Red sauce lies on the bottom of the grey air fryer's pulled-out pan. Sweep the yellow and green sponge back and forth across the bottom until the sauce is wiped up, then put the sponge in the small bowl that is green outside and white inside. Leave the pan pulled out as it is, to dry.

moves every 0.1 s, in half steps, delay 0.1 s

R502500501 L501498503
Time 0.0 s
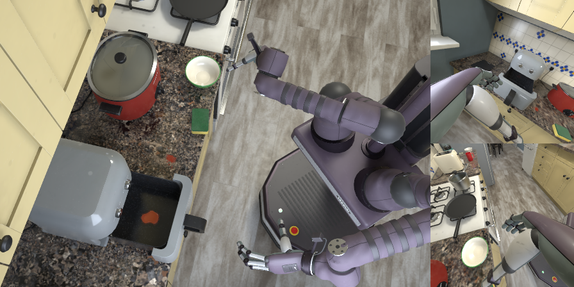C568 R523819459438576518563534570114t515476637i521609641m504609641r487610636l472611618e618767378 L536808310459558571585496553114t515524637i521391641m504391641r487390636l472389618e660752321

hold
R500500500500496500500
R497502498497492501500
R492504494496486499500e505492511
R487506491493480500500e504488515
R483508486491474499500e505486518
R479508481491466499500e509482526
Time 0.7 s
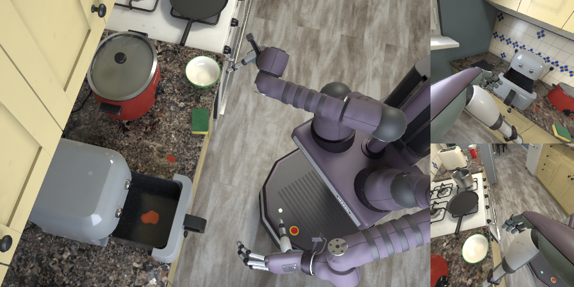C568 R522820458437577513559535573114t515476637i521609641m504609641r487610636l472611618e619766379 L536808310459558571585496553114t515524637i521391641m504391641r487390636l472389618e660752321

R475508476488460499500e513480531
R473508472490454501500e514478536
R471508468489450502500e515474542
R469508464491444503500e516472547
R468508462492440504500e516470552
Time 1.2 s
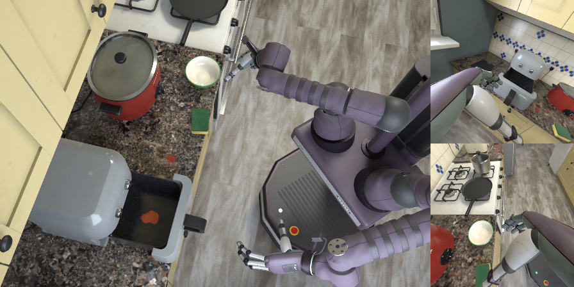C568 R517821451437577491537541583114t515476637i521609641m504609641r487610636l472611618e621762385 L536808310459558571585496553114t515524637i521391641m504391641r487390636l472389618e660752321

R466506458494436508500e515470556
R465504455497432512500e515470561
R465500455498430513500e513470567
R467500456500430517500e511470570
R469498457505430521500e508472573
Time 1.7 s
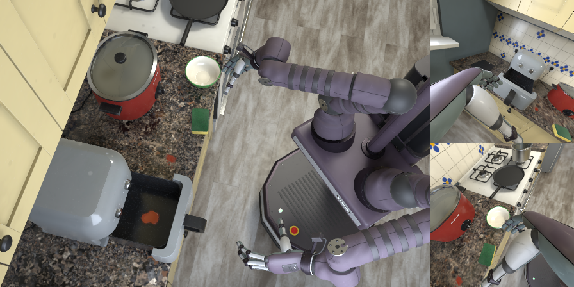C568 R510823441444573461496545589114t515476637i521609641m504609641r487610636l472611618e624756397 L536808310459558571585496553114t515524637i521391641m504391641r487390636l472389618e660752321

R470498458509432523500e506472574
R471500461512434525500e502474576
R471500464515438527500e497476580
R471504468519440529500e494478580
R471506471523444530500e488480581
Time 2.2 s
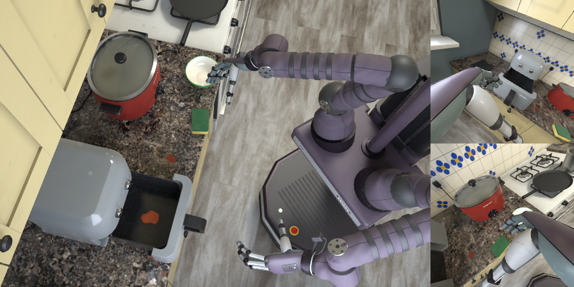C568 R504822431457569442450535579114t515476637i521609641m504609641r487610636l472611618e624751411 L536808310459558571585496553114t515524637i521391641m504391641r487390636l472389618e660752321

R471510475526448532500e482484580
R473514479529454532500e479486578
R473520482530458530500e476488575
R475524488534462528500e471490575
R476530489536466525500e468494573
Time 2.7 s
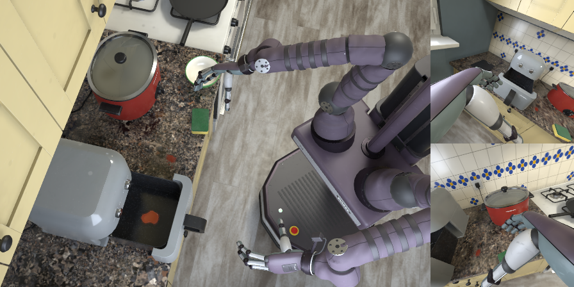C568 R499825426464572440420509559114t515476637i521609641m504609641r487610636l472611618e621747427 L536808310459558571585496553114t515524637i521391641m504391641r487390636l472389618e660752321

R478534493539470521500e466496569
R480538494540472520500e463498562
R482542498540476515500
R484544499540478512500
R488548499541480511500
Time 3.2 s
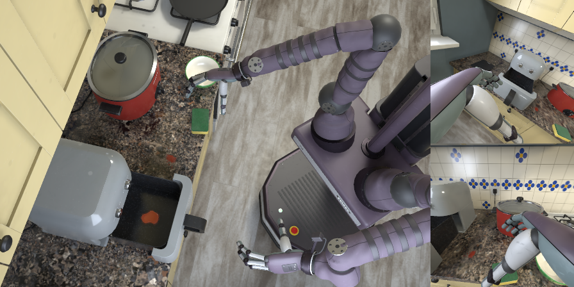C568 R494832425464580452410483540114t515476637i521609641m504609641r487610636l472611618e614746440 L536808310459558571585496553114t515524637i521391641m504391641r487390636l472389618e660752321

R491548499540482508500e459504547
R494548501540482505500e458504541
R499548502538484501500e459506535
R501546503537486499500e463506530
R503544502533486498500e464506524
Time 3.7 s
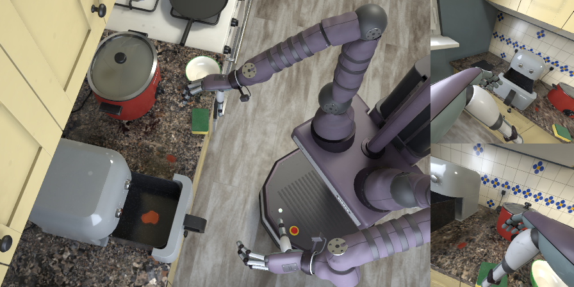C568 R492842426465589471407470521114t515476637i521609641m504609641r487610636l472611618e606747449 L536808310459558571585496553114t515524637i521391641m504391641r487390636l472389618e660752321

R505540503531488497500e468506519
R506536502527488496500e472504517
R506530502525490495500e476504515
R506526502522492496500
R506520502517494497500
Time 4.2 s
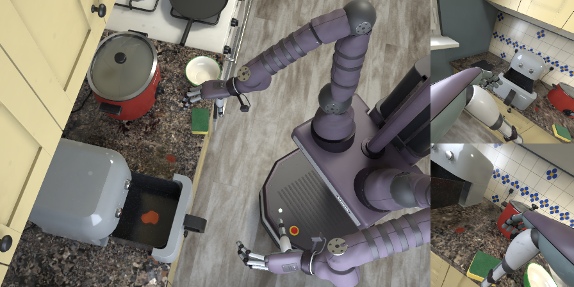C568 R492851427469594488405469507114t515476637i521609641m504609641r487610636l472611618e600748453 L536808310459558571585496553114t515524637i521391641m504391641r487390636l472389618e660752321

R506514502513494499500
R506510502508496498500
hold
hold
hold
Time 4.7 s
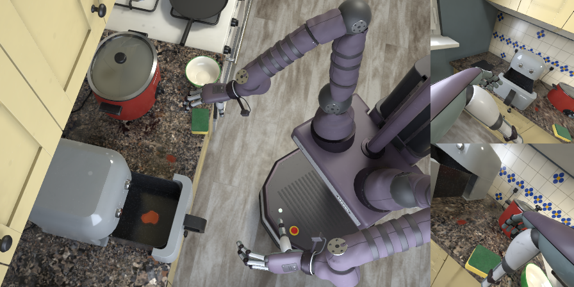C568 R493854427471596496404471501114t515476637i521609641m504609641r487610636l472611618e597749454 L536808310459558571585496553114t515524637i521391641m504391641r487390636l472389618e660752321

hold
hold
hold
R503496502
hold
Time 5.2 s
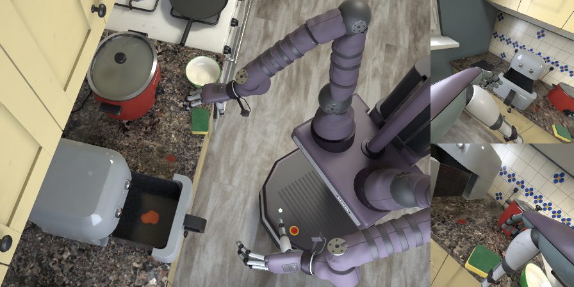C568 R493854428471596496404471500114t515476637i521609641m504609641r487610636l472611618e597749454 L536808310459558571585496553114t515524637i521391641m504391641r487390636l472389618e660752321

hold
hold
R499516502t500503501i500497500m500496500r500496500l500497501
R493532503501500498500t500511502i500488500m500488500r500488500l501490503
R486548503501500488500i500488500m500488500r500488500
